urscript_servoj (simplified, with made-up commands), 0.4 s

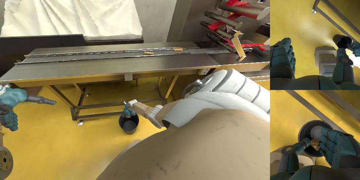R joints 15 8 42 -158 42 -103, 468 -274 420, 25 12 -96, 4 -99 -11, 34, tips 0 -29 179, 43 31 184, 14 31 184, -14 31 184, -43 31 184. L joints 54 15 63 18 -114 99, 658 242 880, 0 0 -100, 0 -100 0, 156, tips 0 97 180, 43 -93 183, 14 -93 183, -14 -93 183, -43 -93 183. Torso joints 479. Camera 87 -51 1371, 47 -42 -77, -66 -75 0
right: servoj([0.2702, 0.1437, 0.7273, -2.7561, 0.7262, -1.7926])
right: rq_move(200)
right: set_thumb([0.000, -0.029, 0.179])
right: set_index([0.043, 0.031, 0.184])
right: set_middle([0.014, 0.031, 0.184])
right: set_ring([-0.014, 0.031, 0.184])
right: set_little([-0.043, 0.031, 0.184])
left: servoj([0.9424, 0.2694, 1.1060, 0.3071, -1.9911, 1.7339])
left: rq_move(0)
left: set_thumb([0.000, 0.097, 0.180])
left: set_index([0.043, -0.093, 0.183])
left: set_middle([0.014, -0.093, 0.183])
left: set_ring([-0.014, -0.093, 0.183])
left: set_little([-0.043, -0.093, 0.183])
set_torso([0.479])

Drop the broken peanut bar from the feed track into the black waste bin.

right: servoj([0.0904, 0.1614, 1.1961, -2.8156, 1.0105, -1.7005])
right: rq_move(136)
right: set_thumb([0.000, -0.051, 0.180])
right: set_index([0.043, 0.048, 0.184])
right: set_middle([0.014, 0.048, 0.184])
right: set_ring([-0.014, 0.048, 0.184])
right: set_little([-0.043, 0.048, 0.184])
left: servoj([0.9426, 0.2686, 1.1042, 0.3060, -1.9892, 1.7337])
